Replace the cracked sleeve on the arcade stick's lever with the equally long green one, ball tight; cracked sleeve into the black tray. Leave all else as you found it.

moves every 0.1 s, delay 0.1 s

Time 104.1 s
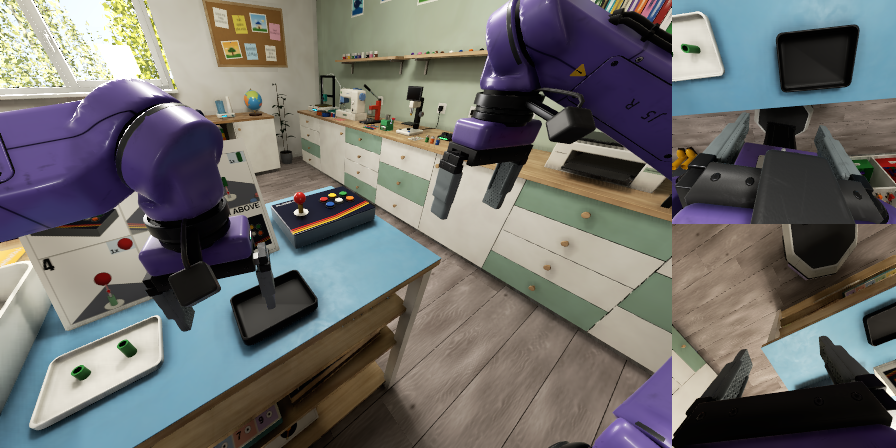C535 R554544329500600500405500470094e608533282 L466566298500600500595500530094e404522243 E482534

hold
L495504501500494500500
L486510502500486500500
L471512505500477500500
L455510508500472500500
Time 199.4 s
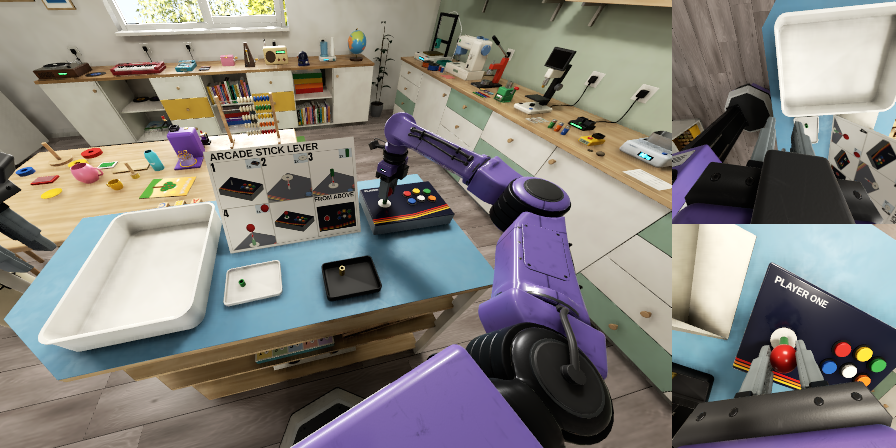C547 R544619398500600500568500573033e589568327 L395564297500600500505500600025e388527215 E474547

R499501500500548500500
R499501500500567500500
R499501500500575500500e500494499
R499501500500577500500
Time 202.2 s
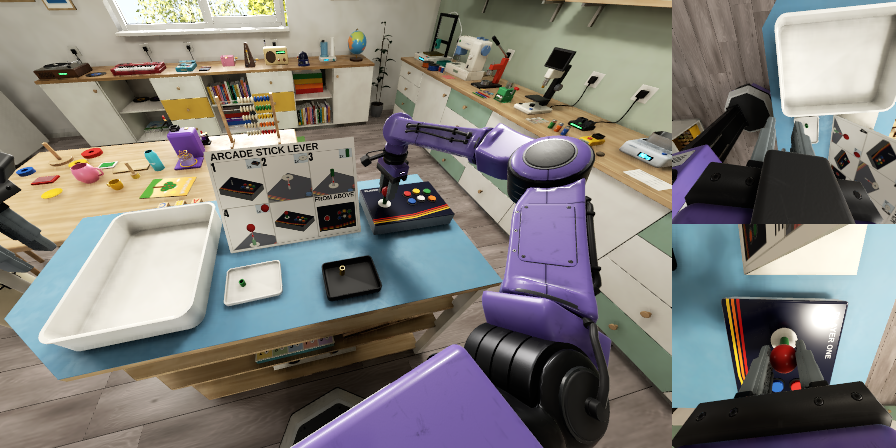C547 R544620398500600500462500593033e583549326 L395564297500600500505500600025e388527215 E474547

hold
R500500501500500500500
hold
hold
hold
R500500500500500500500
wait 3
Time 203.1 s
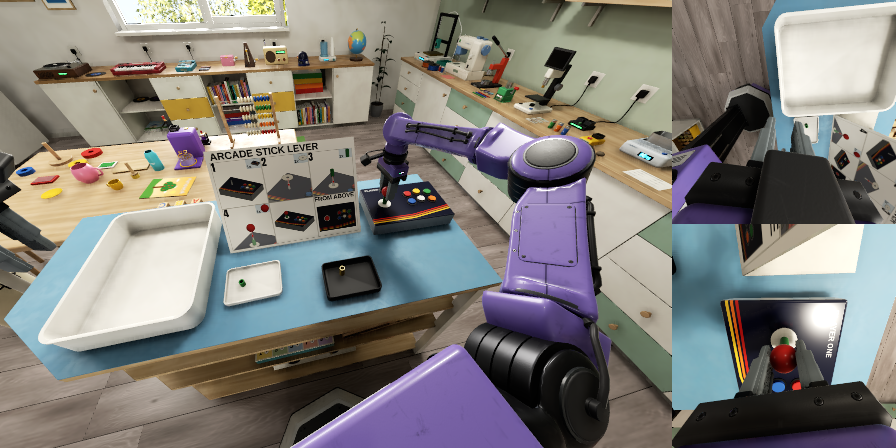C547 R544620398500600500464500593033e583549326 L395564297500600500505500600025e388527215 E474547

R500500500500500500511
hold
hold
R500500500500484500500
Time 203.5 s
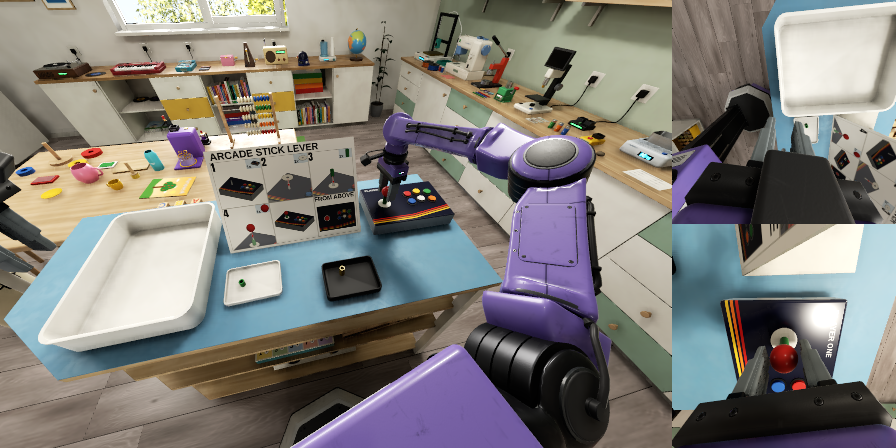C547 R544620398500600500464500593044e583549325 L395564297500600500505500600025e388527215 E474547

R500501500500461500500
R500501500500440500500e506511501
R500501500500428500500
R500500500500424500500
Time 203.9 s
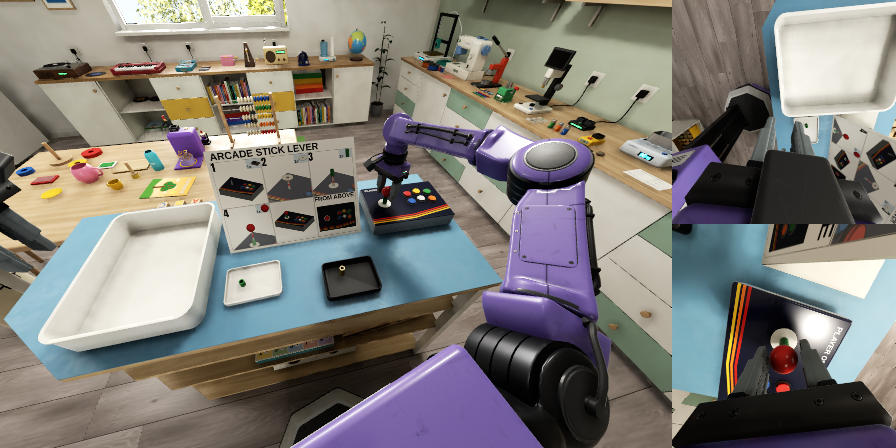C547 R544620398500600500429500571044e584550326 L395564297500600500505500600025e388527215 E474547

R500499500500422500500e507514501
R500499500500421500500
R500499500500421500500
R500500500500421500500
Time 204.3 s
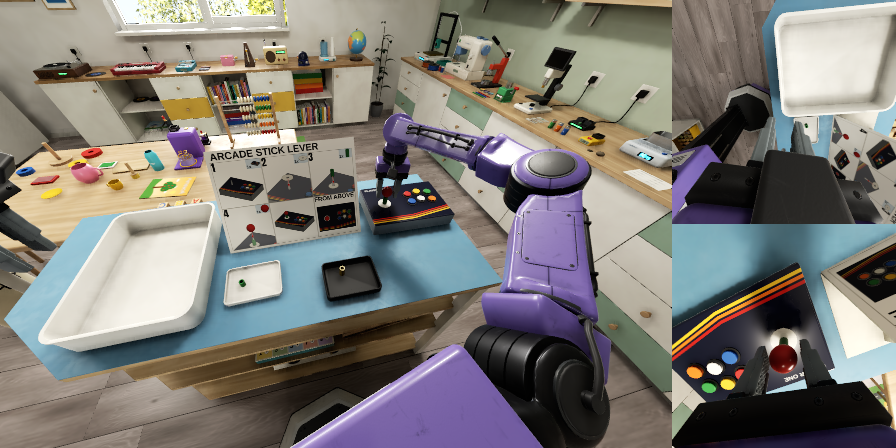C547 R544620398500600500400500494044e586555326 L395565297500600500505500600025e388527215 E474547

R501500500500421500500e505514501
R500500500500421500500
R500500500500421500500
R500500500500421500500
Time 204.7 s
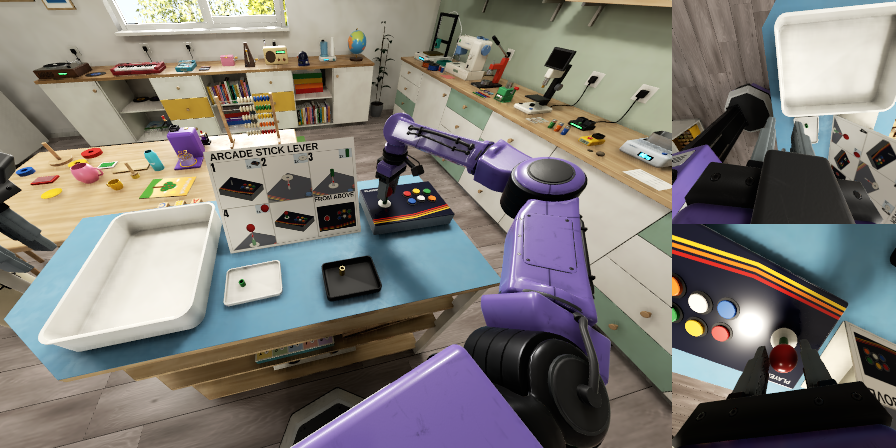C547 R544620398500600500439500421044e587558326 L395564297500600500505500600025e388527215 E474547

R500500500500421500500
R500500500500421500500e503511500
R500500500500421500500
R501500500500421500500
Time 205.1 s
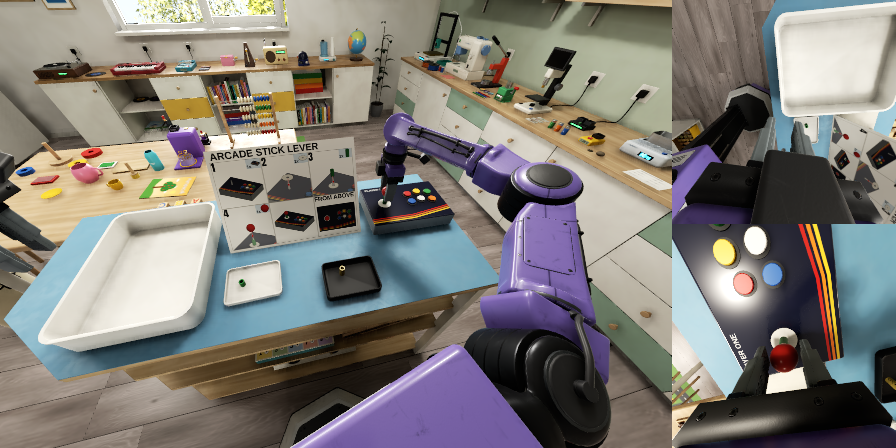C547 R544620398500600500521500402044e588561327 L395564297500600500505500600025e388527215 E474547

R501500500500421500500
R500500500500422500500e502510500
R500500500501421500500
R500500500500421500500
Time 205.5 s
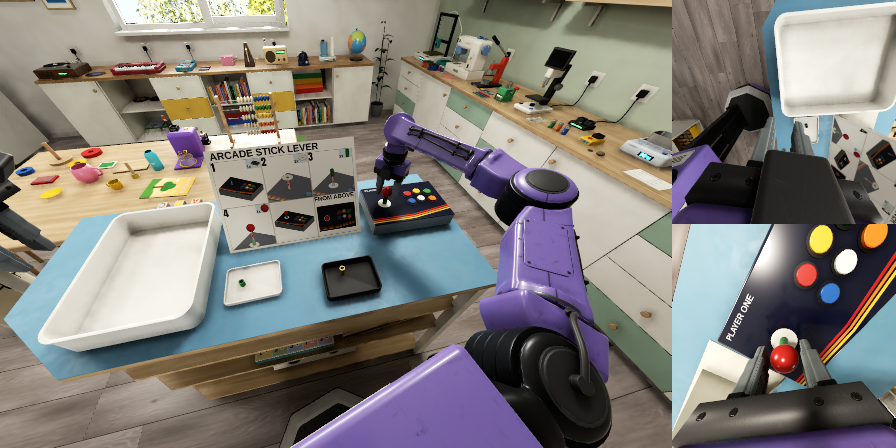C547 R544620398500600500587500451044e589564327 L395564297500600500505500600025e388527215 E474547

R500500500500421500500
R500500500500421500500e501508500
R500500500500421500500
R500500500500436500500
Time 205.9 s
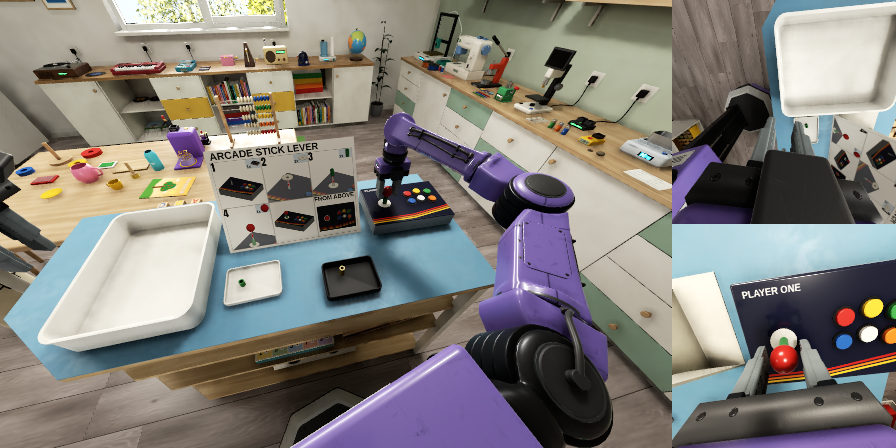C547 R544620398500600500597500524044e589566327 L395564297500600500505500600025e388527215 E474547

R500500500500459500460
R500500500500481500460
R500500500500493500466
hold
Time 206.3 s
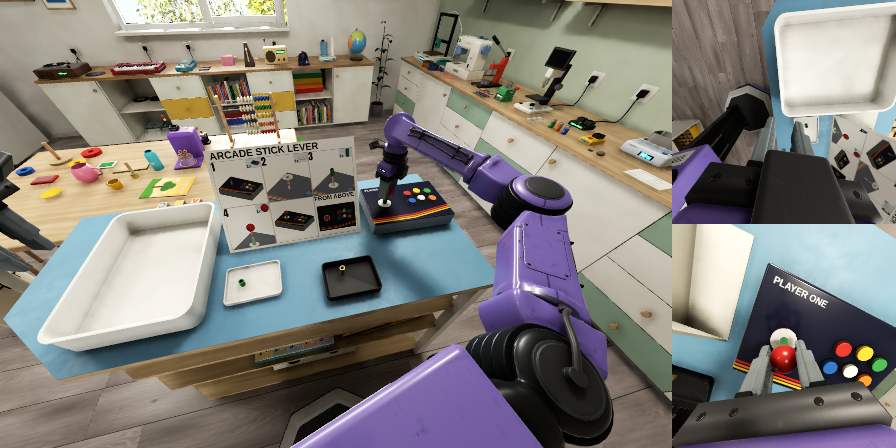C547 R544619398500600500569500572033e589567327 L395564297500600500505500600025e389527215 E474547

hold
R500500500500515500500
R500500500500538500500e500499500
R500500500500560500500
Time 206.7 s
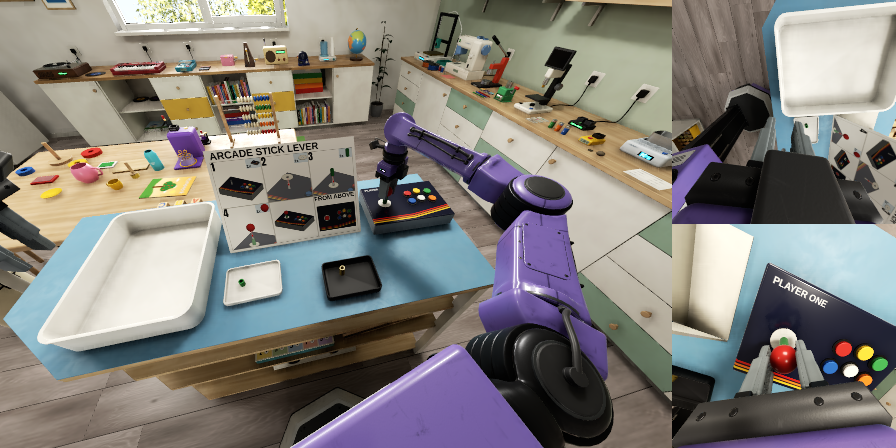C547 R544619398500600500573500568033e589567327 L395564297500600500505500600025e389527215 E474547

R500500500500572500500
R500500500500576500500
R500500500500578500500e500495499
R500500500501579500500
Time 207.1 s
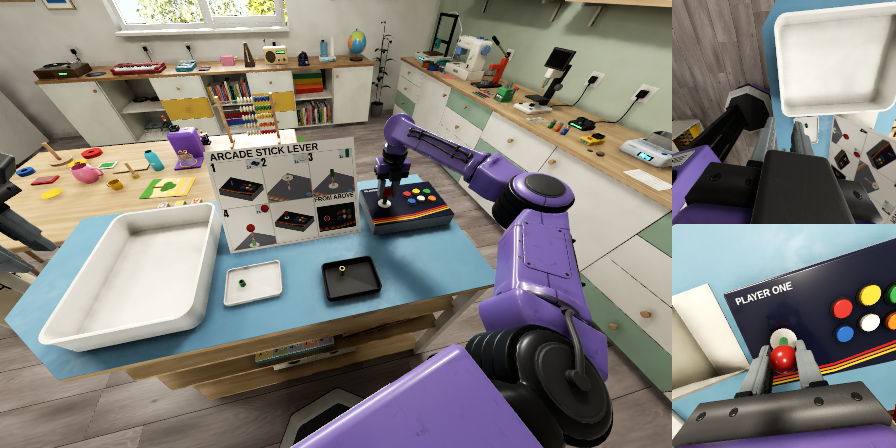C547 R544620398500600500600500500033e589566327 L395565297500600500505500600025e388527215 E474547

R500500500501579500500
R499500500501579500500
R499500500500579500500
R499500500500579501500e499492499
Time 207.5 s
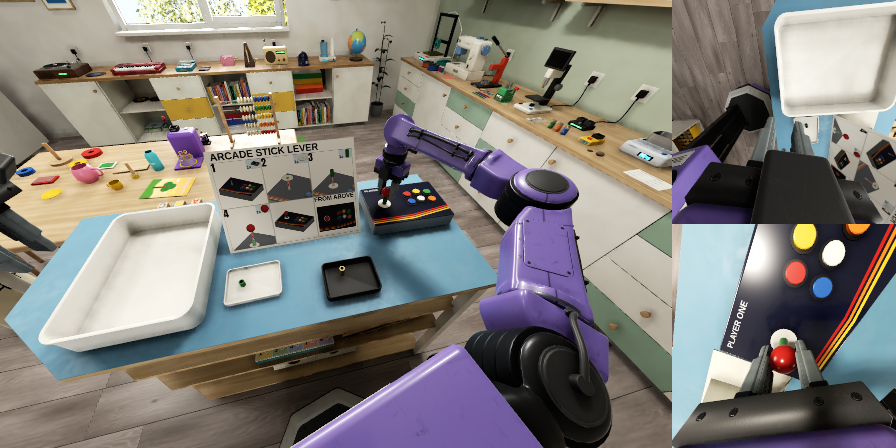C547 R544620398501600500565500424033e588564327 L395565297500600500505500600025e388527215 E474547

R499500500500579501500
R499500500501579500500
R499500500501579500500e499490498
R499500500501579500500
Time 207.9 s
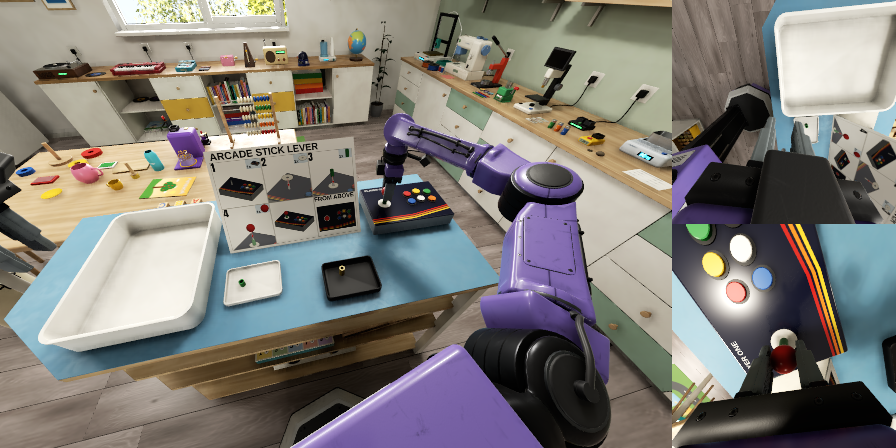C547 R544620398500600500485500401033e588561327 L395564297500600500505500600025e388527215 E474547

R499500501501579500500e498492499
R499500501501579500500
R499500501501579500500
R499500501501580500500e496488499
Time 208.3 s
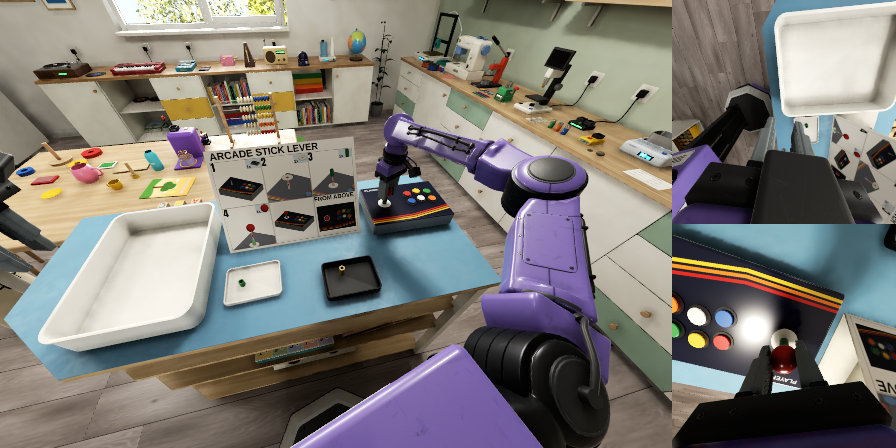C547 R544620398500600500416500446033e587558327 L395564297500600500505500600025e388527215 E474547

R499500501500580500500
R500500501500579500500e495488499
R500500501500579500500
R500500501500579500500e494488499
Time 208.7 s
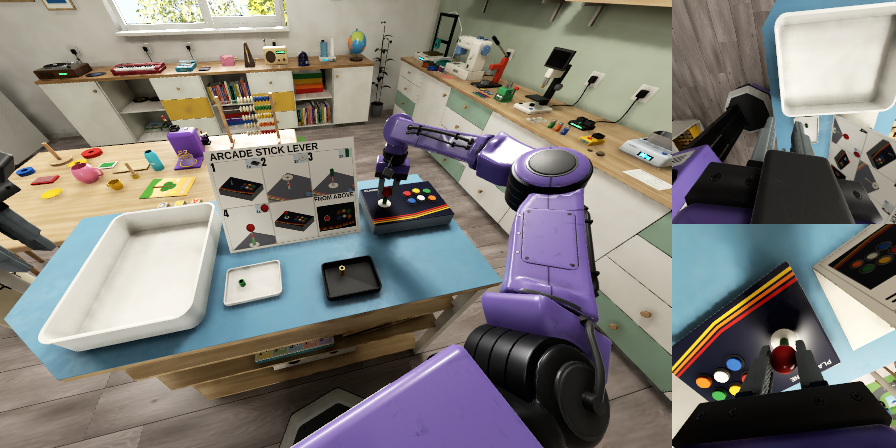C547 R544620398500600500404500529033e586554326 L395564297500600500505500600025e388527215 E474547

R500500501500579500500
R500500501500564500500
R500500501500541500500
hold
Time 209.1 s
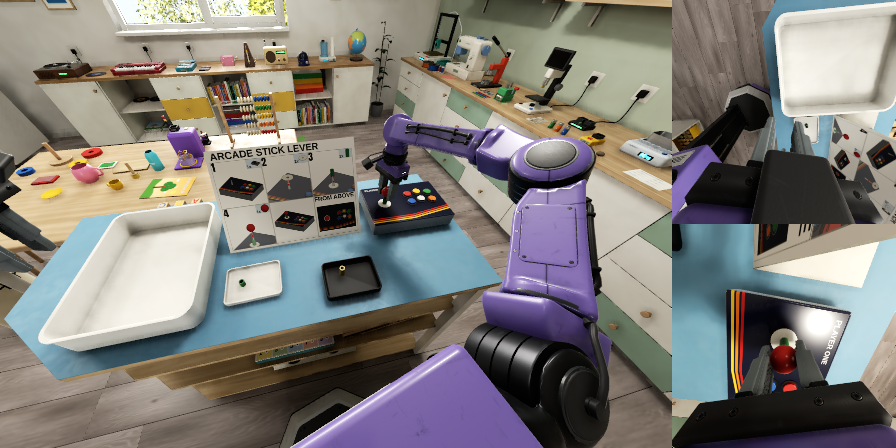C547 R544620398500600500453500588033e584550326 L395564297500600500505500600025e388527215 E474547

hold
hold
hold
R500500501500500500511
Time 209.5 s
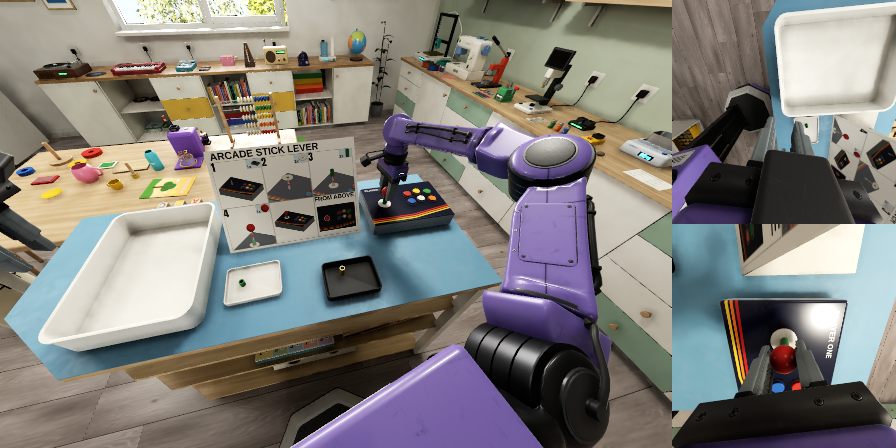C547 R544620398500600500463500593033e583548325 L395564297500600500505500600025e388527215 E474547

hold
hold
R500500500500485500500e504507501
R500499499500462500500
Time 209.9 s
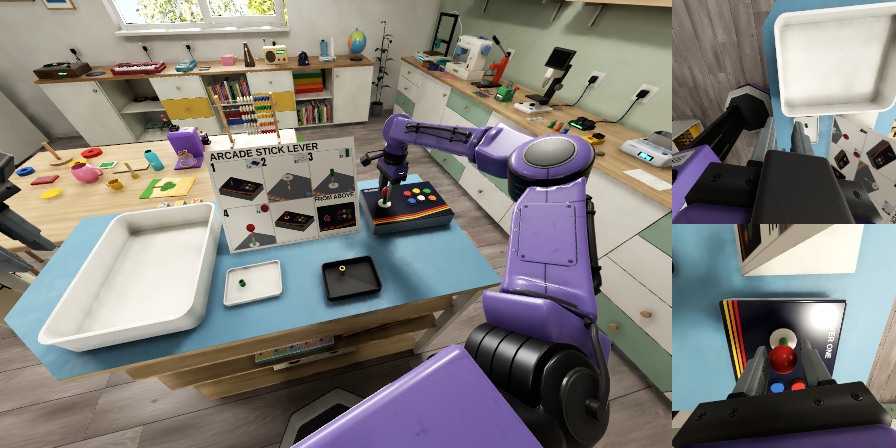C547 R544620398500600500463500593044e583548325 L395564297500600500505500600025e388527215 E474547

R501500499500441500500
R500500500500428500500e507513501
R500500500500423499500
R500500500500422499500
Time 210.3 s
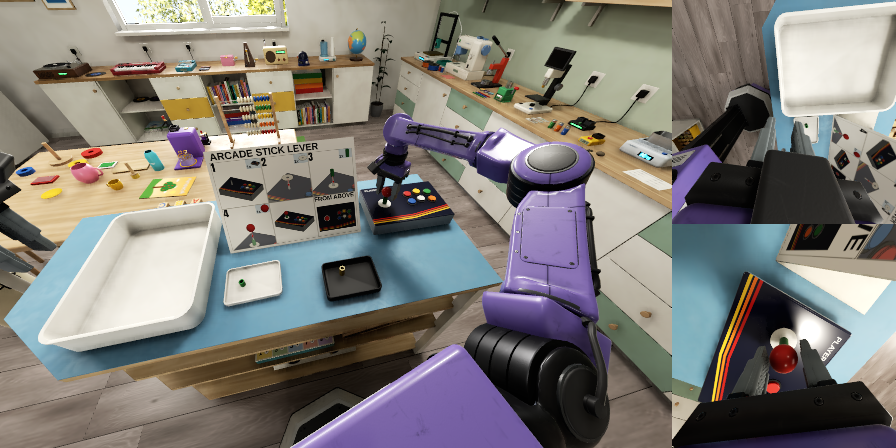C547 R544620398500600500417500555044e585552326 L395564297500600500505500600025e388527215 E474547

R501500500500421499500e506514501
R500500500500421500500
R500500500500421500500
R500500500500421500500
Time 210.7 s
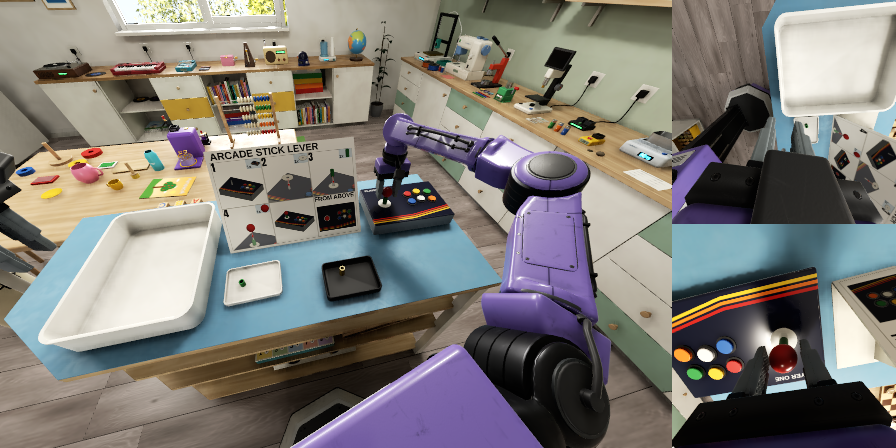C547 R544620398500600500404500473044e587556326 L395565297500600500505500600025e388527215 E474547

R500500500500421500500e504512501
R500500500500421500500
R501500500500421500500
R501500500500421500500
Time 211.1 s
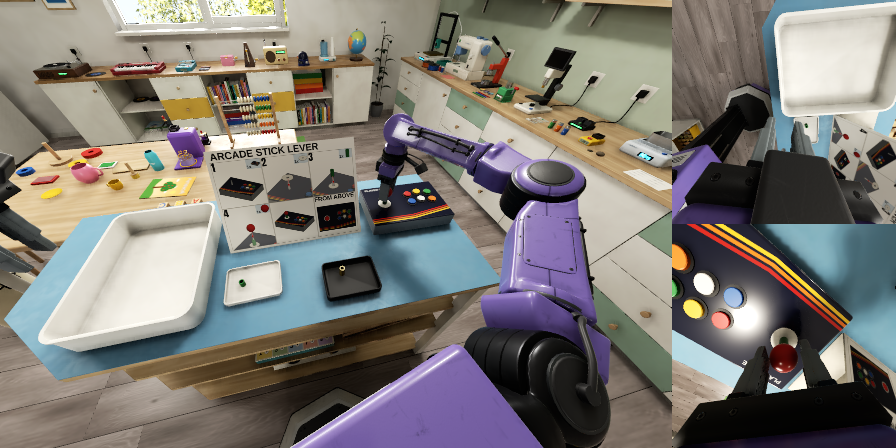C547 R544620398500600500457500410044e588559327 L395565297500600500505500600025e388527215 E474547

R500499500500421500500e502511501
R500500500500421499500
R500500500500421500500
R500500500500421500500
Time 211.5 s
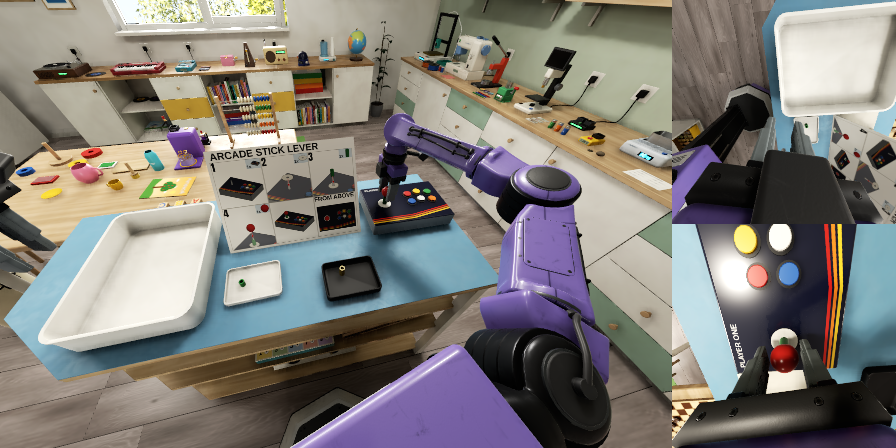C547 R544620398500600500541500409044e588562327 L395564297500600500505500600025e388527215 E474547

R500500500500421500500e502510500
R500500500501421500500
R500500499500421500500
R500500500500421500500
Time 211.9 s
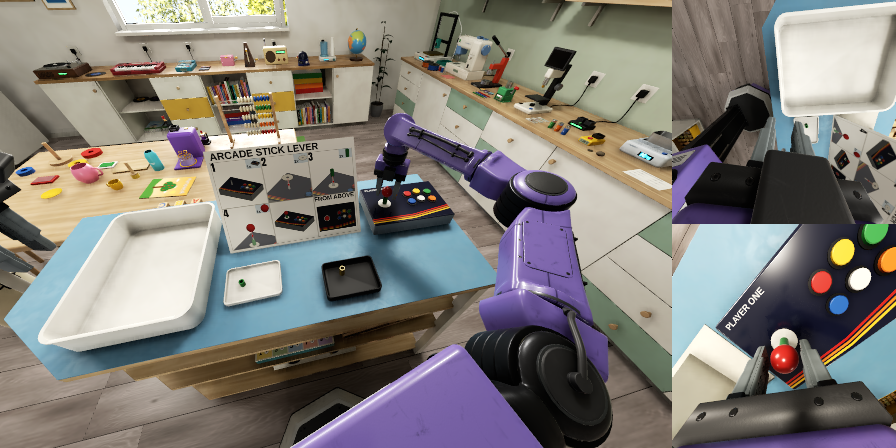C547 R544620398500600500596500471044e589565327 L395564297500600500505500600025e388527215 E474547

R500500500500421500500e501508500
R500500500500422500500
R500500500500436500500
R500500500500459500460
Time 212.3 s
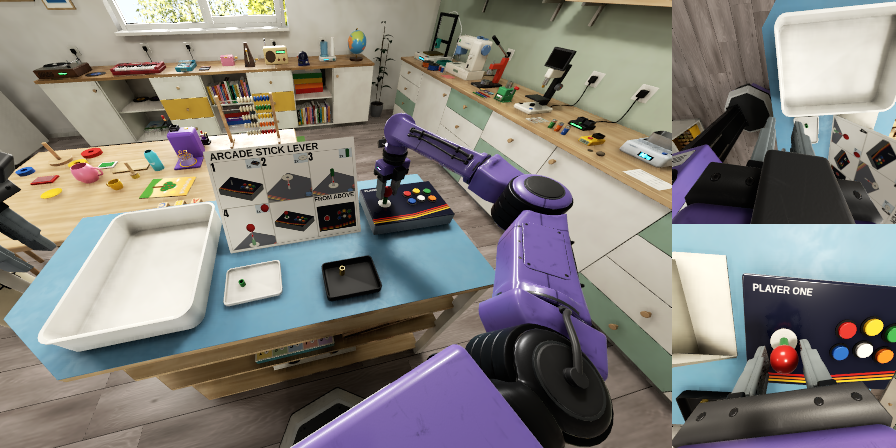C547 R544620398500600500585500553044e589567327 L395564297500600500505500600025e388527215 E474547

R500500500500480500460
R500500500500493500460
R500500500500498500490
R500500500500500500490
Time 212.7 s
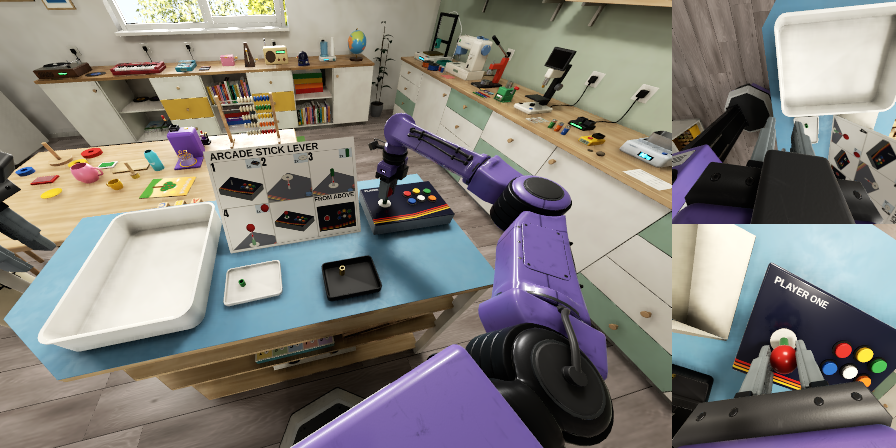C547 R544620398500600500568500573033e589568327 L395564297500600500505500600025e388527215 E474547

R500500500500515500490
R500500500500538500500e500500500
R500500500500559500500
R500500500500572500500
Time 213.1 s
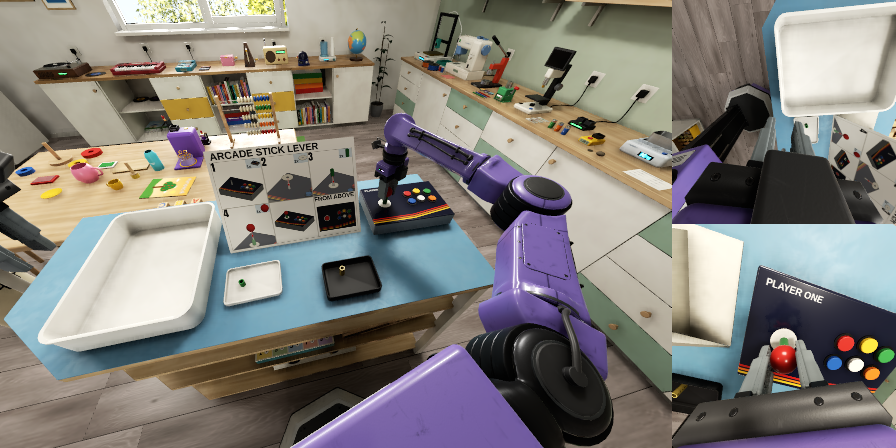C547 R544620398500600500577500563033e589568327 L395564297500600500505500600025e388527215 E474547

R500500500500577500500
R500500500500578500500e500494499
R500500500500579500500
R500500500500579500500
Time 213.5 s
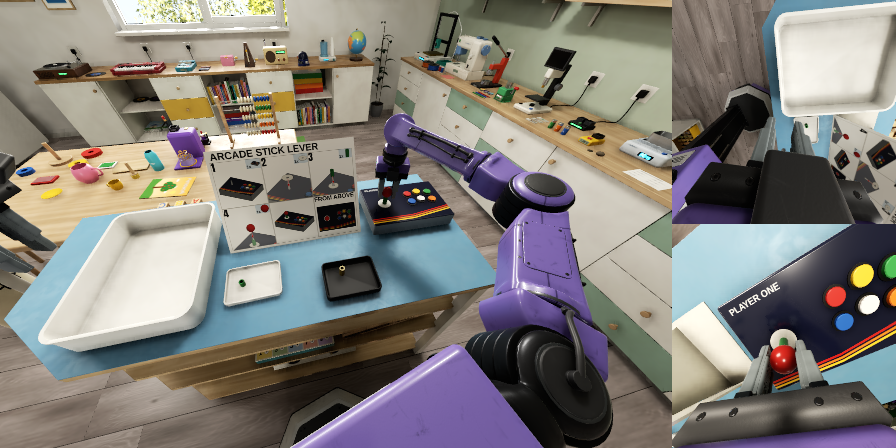C547 R544620398500600500598500478033e589566327 L395565297500600500505500600025e388527215 E474547

R499500500500579500500
R499500500501579500500
R499500500501579500500e499491499
R499500500500579500500
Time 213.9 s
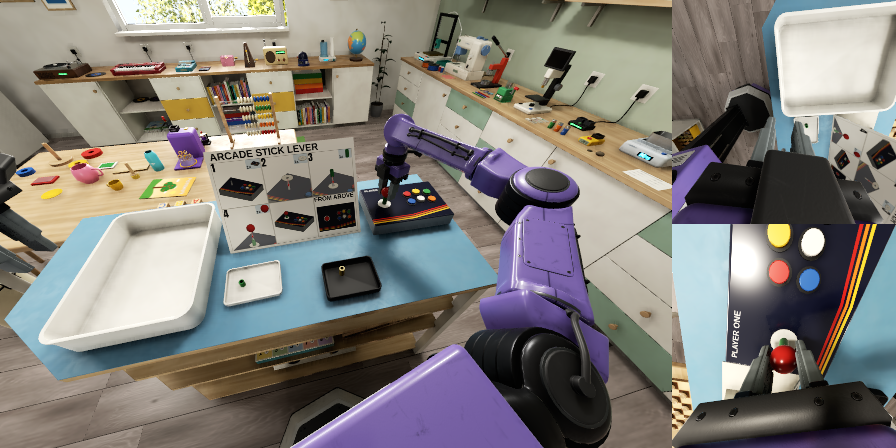C547 R544620398500600500548500412033e588563327 L395565297500600500505500600025e388527215 E474547

R499500500500579500500
R499500500501579500500e499492499
R499500500501579500500
R499500501501579500500
